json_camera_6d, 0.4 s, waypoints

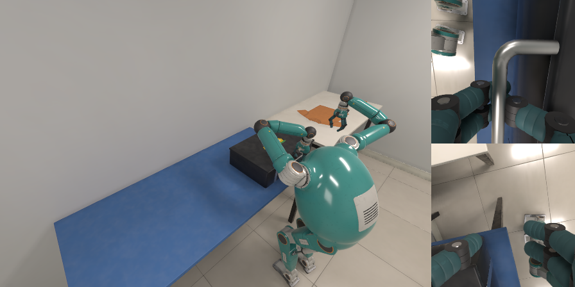R 874 -116 1506, 1 83 56, 51 47 -72, 41, tips 0 -30 145, 12 28 146, -12 29 147. L 554 111 1403, -7 76 64, -64 -53 56, 0, tips 0 -3 140, 12 -1 143, -12 -1 143. Base. Camera 1011, -1 -83 -56
{"right": {"position": [0.874, -0.116, 1.506], "rotation": [0.861, -0.293, 0.416, 0.508, 0.473, -0.720], "gripper": 0.041, "thumb": [0.000, -0.030, 0.145], "index": [0.012, 0.028, 0.146], "middle": [-0.012, 0.029, 0.147]}, "left": {"position": [0.554, 0.111, 1.403], "rotation": [-0.768, 0.368, -0.523, -0.636, -0.531, 0.560], "gripper": 0.000, "thumb": [0.000, -0.003, 0.140], "index": [0.012, -0.001, 0.143], "middle": [-0.012, -0.001, 0.143]}, "base": [0.000, 0.000, 0.000]}

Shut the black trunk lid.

{"right": {"position": [0.874, -0.116, 1.506], "rotation": [0.861, -0.293, 0.416, 0.508, 0.473, -0.719], "gripper": 0.041, "thumb": [0.000, -0.030, 0.145], "index": [0.012, 0.028, 0.146], "middle": [-0.012, 0.029, 0.147]}, "left": {"position": [0.556, 0.111, 1.401], "rotation": [-0.770, 0.367, -0.522, -0.634, -0.534, 0.559], "gripper": 0.000, "thumb": [0.000, 0.008, 0.142], "index": [0.012, -0.009, 0.145], "middle": [-0.012, -0.009, 0.145]}, "base": [0.000, 0.000, 0.000]}
